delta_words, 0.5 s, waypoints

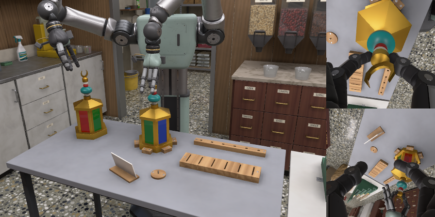R -382 247 1138, 32 90 -30, -13 35 93, 40, tips 0 -30 145, 23 102 129, 0 28 147, -23 103 129. L -48 361 1221, -1 100 -4, 30 4 95, 20, tips 0 20 144, 23 -85 143, 0 -18 146, -23 -85 143. Base. Camera 1489, -1 36 93, 100 2 0

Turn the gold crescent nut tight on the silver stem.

R right 0 close 1t500500500i500500500m500500500r500500501 L right 0 tipaway 0 open 10t500507500i500496497m500494500r500497498 B500500500
